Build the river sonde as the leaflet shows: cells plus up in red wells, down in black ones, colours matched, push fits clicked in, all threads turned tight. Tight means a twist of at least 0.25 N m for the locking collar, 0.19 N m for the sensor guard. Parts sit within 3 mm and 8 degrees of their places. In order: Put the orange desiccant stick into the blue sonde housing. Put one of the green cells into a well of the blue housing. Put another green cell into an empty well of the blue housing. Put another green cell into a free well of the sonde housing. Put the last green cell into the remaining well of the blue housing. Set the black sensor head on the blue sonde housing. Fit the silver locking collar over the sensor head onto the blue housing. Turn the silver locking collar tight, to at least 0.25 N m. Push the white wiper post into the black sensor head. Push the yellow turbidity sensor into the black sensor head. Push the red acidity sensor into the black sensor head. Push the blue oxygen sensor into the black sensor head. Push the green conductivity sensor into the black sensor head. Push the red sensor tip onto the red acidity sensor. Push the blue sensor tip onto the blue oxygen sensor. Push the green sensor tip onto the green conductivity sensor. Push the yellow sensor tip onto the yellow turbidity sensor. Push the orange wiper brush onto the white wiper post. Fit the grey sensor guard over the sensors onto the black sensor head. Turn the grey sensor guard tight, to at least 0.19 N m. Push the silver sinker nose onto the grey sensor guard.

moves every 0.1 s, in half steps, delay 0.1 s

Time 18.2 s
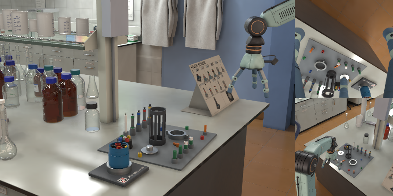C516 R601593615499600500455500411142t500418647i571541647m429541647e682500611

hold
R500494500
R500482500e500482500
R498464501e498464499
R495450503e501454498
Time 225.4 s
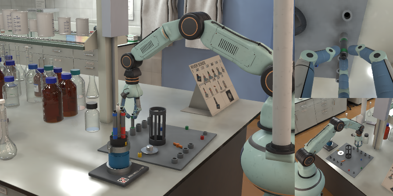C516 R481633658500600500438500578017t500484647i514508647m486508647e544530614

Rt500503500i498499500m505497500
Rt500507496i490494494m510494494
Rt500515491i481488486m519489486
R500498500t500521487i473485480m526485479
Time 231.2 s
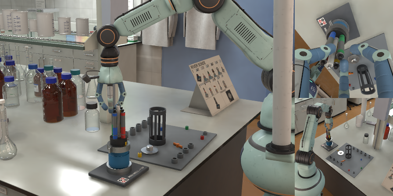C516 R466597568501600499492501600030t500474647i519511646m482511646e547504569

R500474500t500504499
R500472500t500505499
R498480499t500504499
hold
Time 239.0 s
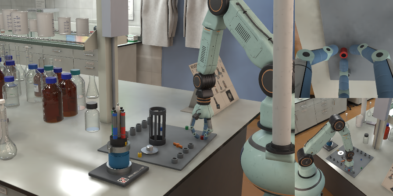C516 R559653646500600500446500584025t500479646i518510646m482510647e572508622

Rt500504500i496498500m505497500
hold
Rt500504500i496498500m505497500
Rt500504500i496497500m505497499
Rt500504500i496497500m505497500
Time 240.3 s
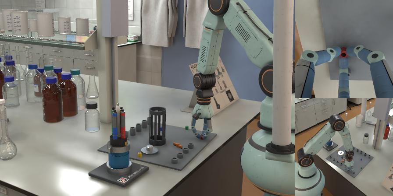C516 R559653646500600500446500584010t500486646i512507646m490506645e572508622

R483446485500498500500
R471434470500494500500
R458430456500492500500t500509496i489493494m510494494
R447434449498492499500t500510495i487492492m512493493
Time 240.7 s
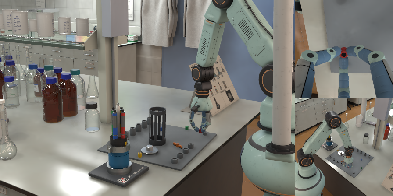C516 R556642642500600501444500583011t500486646i512507646m490506646e574500614

R440438443498492499500t500511494i486491491m513492492
R437444440500490500500t500512494i485491491m514492492
R434446435499490502500
R432448435498490501500
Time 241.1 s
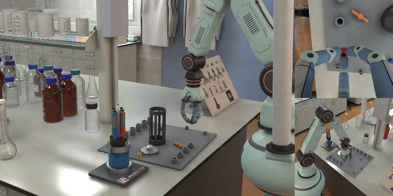C516 R544629630500600501439500579010t500486646i512507646m490506646e575491599

R430450434498490499500
R430452434498490499500
R430452434498490501500
R432452435498488501500
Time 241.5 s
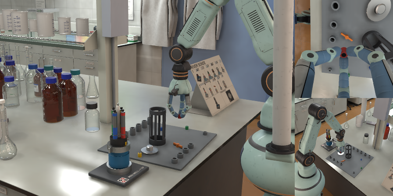C516 R529618615501600501433500574010t500486646i512507646m490506646e575487588

R431452432498488499500
R431452432500490500500
R432452435499490502500
R431452432498490501500
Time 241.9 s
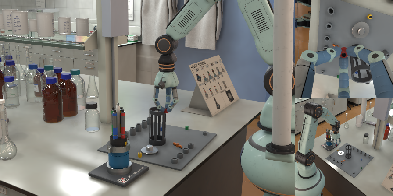C516 R515607601501600501427500569010t500486646i512507646m490506646e575486580

R433452433498490499500
R430452434498488499500
R430454434498488501500
R431456432499490502500i486490491
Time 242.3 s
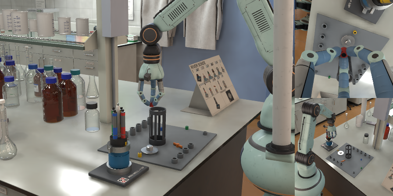C516 R500596586501600501422500563010t500486646i512507646m490506646e571486575

R431462432500490500500
R431468432498490499500t500510496i488491493m511494494
R436484438498490501500t500511495i486490492m513493493
R444500444499490502500t500512494i486490491m513492492
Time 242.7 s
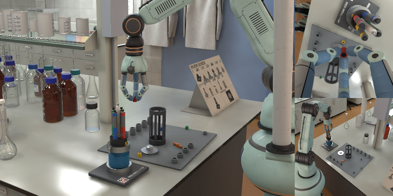C516 R485588571501600500417500556010t500486646i512506646m490506646e564490570

R462516463i485490491
R482524483
R495518495
hold
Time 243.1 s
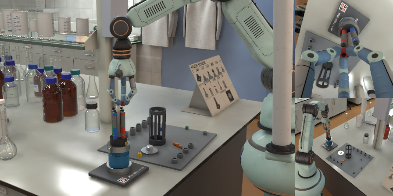C516 R477590562500600501415500553010t500486646i512506646m490506646e557495567

hold
hold
R499504502496498499500
R499510504493498496500
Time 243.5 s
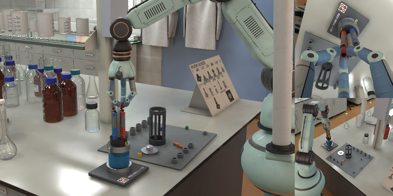C516 R477591562500600500415500553010t500486646i512506646m490506646e557495567

R499514504495500497500
R499516502
R502518501
R500520500
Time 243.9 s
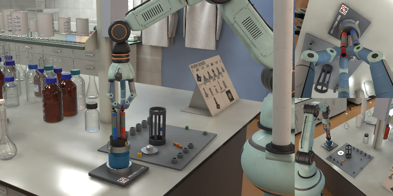C516 R477593563502600497415503552010t500486646i512506646m490505646e555496568

R499522502
R499524502
hold
R500516500i485492491m514492491
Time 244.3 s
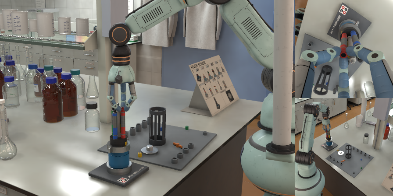C516 R477595563501600497415503552009t500486646i512506646m490505645e554497568

R500510500
R500504500
R500498500
R500492500500500500500
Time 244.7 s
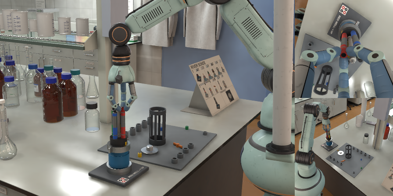C516 R477595563502600497415503552010t500486646i512506645m491505645e554497568

hold
Rt500510495i486492492m513493492
Rt500512494i485491491m514492491
hold
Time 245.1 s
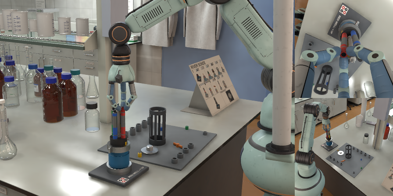C516 R477594563502600497415503552010t500486646i512506646m490505645e555497568

Rt500509496i488493493m511494494
R500498500t500503499i496498498m504498498
R500500500t500499500i501501500m499501500
R502502499t500497500i503502500m497502500
R504502499t500496500i503502500m497502500
R505500497
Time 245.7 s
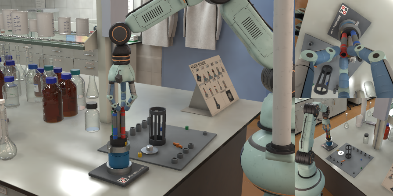C516 R477594563501600497415503552014t500484646i514508646m489507646e555496568

R505496497t500499500
R504484499
R502474501
R500480500i501500500m498501500
